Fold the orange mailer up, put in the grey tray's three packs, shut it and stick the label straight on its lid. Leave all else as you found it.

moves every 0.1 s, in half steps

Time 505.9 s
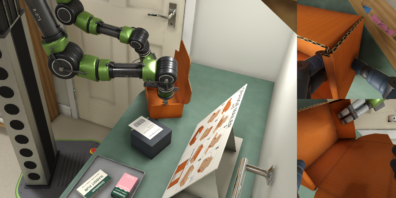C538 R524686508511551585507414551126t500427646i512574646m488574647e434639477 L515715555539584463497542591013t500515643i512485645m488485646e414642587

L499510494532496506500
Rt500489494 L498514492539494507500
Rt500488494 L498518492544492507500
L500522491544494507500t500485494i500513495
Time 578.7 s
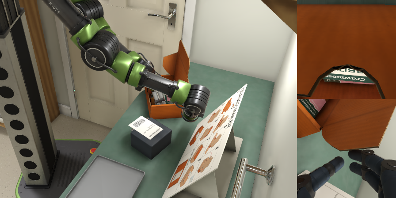C538 R551692489526541587535412531006t500488645i512511646m488511647e466621465 L523720527545589498498503600126t500577645i512424646m488426646e440631561

R464494518504506513500 Li500510504
R455496504505506515500 Lt500488505
R450500498507504514500 Li500511504
R450504498509502513500
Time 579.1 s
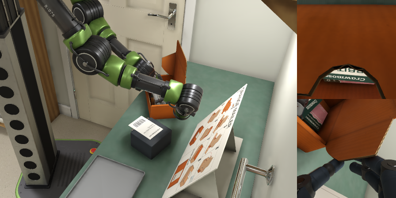C538 R544691490526540588544414527006t500488645i512511646m488511647e458627466 L523720527545589498498503600126t500577645i512424646m488426646e440631561

R451508500511500513500 Lt500487504i500512504
R452514502509500509500
R453520508t500499501
R461520511 Lt500486505i500513505
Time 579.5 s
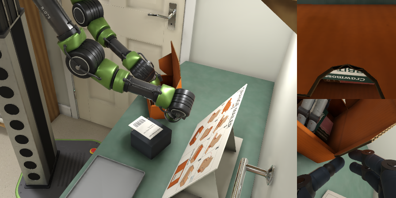C538 R535693490524538589548415523006t500488645i512512646m488511647e453630467 L523720527544590498498503600126t500577645i512423645m488426646e440631561

Li500514505
L496524504
Rt500499500i500498500 Li500515505
R498502501 Lt500485505
Ri500497500 Li500516505
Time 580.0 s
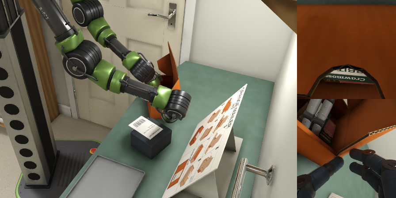C538 R533694491524537590548415523008t500487646i512513647m488511647e450632467 L523720527545589498498504600126t500577645i512424646m488426646e440631561

R495502507498496492500 Lt500484506
R487504520496490479500t500501500i500496499 Li500517506
R484502530493484468500 Lt500483506
R488496535495480462500i500496499 Li500518506
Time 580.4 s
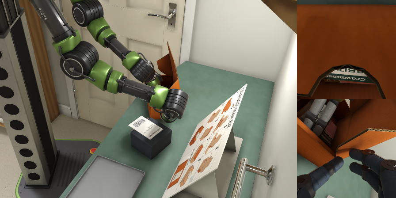C538 R532695493523537590539411526007t500487646i512512647m488511647e446634469 L523720526545589497498504600126t500577645i512424646m488426646e440631561

R496488538496478460500
R500482540497474462500 Lt500482506
R503478546495474467500 Li500519506
R503478550495478476500i500501500
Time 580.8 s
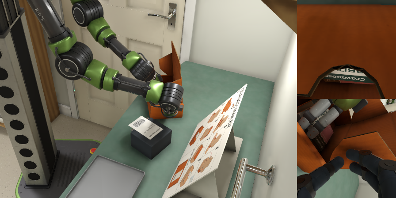C538 R531692499518534592514406532005t500488646i512508646m488511647e442636472 L523720526545589497498504600126t500577645i512424646m488426646e440631561

R508482552496486484500i500502501 Lt500481507i500520506
R517486552i500503501
R528490551m500506502 Lt500480507i500521506
R537494548i500502500
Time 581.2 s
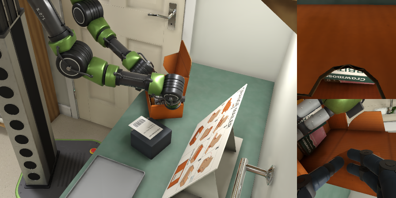C538 R533689508515534593505406534004t500488646i512510647m488507645e442636474 L523720526545589498498504600126t500577645i512424646m488426646e440631561

R540498540m500507503
R536502531m500507503 Lt500479506i500522506
R534504523
R527504518 Li500523506
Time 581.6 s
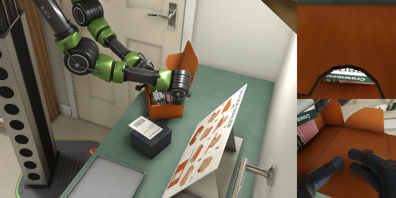C538 R539689514515534593505406534007t500488646i512511646m488512647e449633475 L523720527545589498498503600126t500576645i512424646m488426646e440631561

R522504513
Li500524506
R504502504m500502500 Lt500480506i500524507
R497500499m500501500 Li500525507
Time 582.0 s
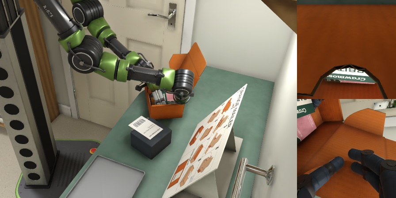C538 R541690515515534593505406534007t500488646i512511646m488513647e451632476 L523720526545589498498503600126t500575645i512424646m488426646e440631561

R490496489
R480490478
R472488467m500499500 Li500526507
R471492459
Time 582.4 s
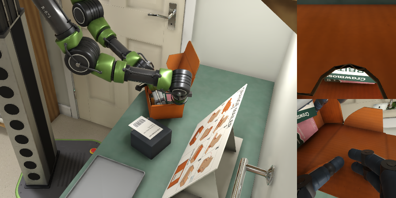C538 R539688513515534593505406534008t500488646i512511646m488514647e448633475 L523720526545589498498503600126t500575645i512424646m488426646e440631561

R477496453m500498500
R488500453 Li500527507
R497500454m500498499
R505502460 Li500528507
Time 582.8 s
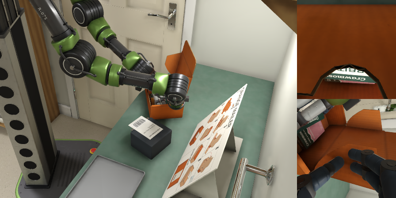C538 R536688504515534593505406534007t500488646i512511646m488512647e445634473 L523720526545589498498503600126t500575645i512424646m488426646e440631561

R508502462
R511504463
R513504462 Li500529507
R516502461 Lt500481507i500529508
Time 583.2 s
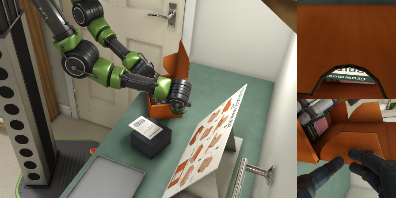C538 R537688497515534593505406534006t500488646i512511646m488511646e448633470 L523720526545589498498503600126t500575645i512424646m488426646e440631561

R514502466
Li500530508
R505502491
Lt500480506
